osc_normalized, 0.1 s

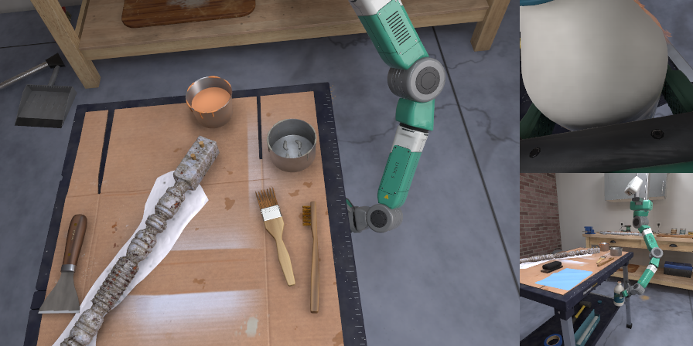R 330 -89 455, -23 -83 -50, -96 27 0, 90. Camera 896 -127 1664, -52 -7 -85, 4 99 -10

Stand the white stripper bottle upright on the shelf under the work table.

[-0.037, -0.134, -0.020, 0.000, 0.000, 0.000, -0.45]
